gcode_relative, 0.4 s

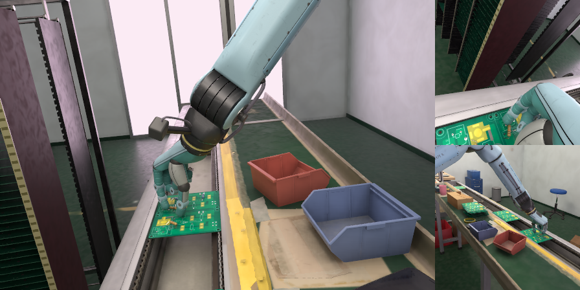R 742 486 15, 0 14 -99, 100 0 0, 16, tips 15 25 124, 15 69 125, 6 43 74, -10 40 66, -21 39 59. Camera 272 809 302, 68 -67 -30, -72 -69 -10

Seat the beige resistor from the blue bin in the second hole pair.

G91 G1 X-0.2 Y-1.1 Z0.6 A6.1 B-0.2 C0.0 S16.1
